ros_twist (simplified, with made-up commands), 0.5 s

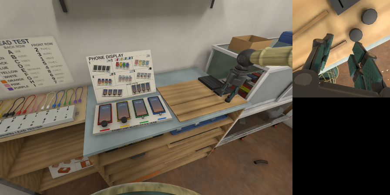R 718 -505 928, -1 1 -100, -49 -87 0, 43. Base. Camera 135 -1 1390, 76 1 -65, 1 -100 0

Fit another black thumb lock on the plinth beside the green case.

twist: {linear: {x: 0.018, y: -0.062, z: -0.043}, angular: {x: 0.00, y: -0.01, z: 0.03}}
gripper: {position: 0.043}
cmd_vel: {linear: {x: 0.000, y: 0.000}, angular: {z: 0.000}}
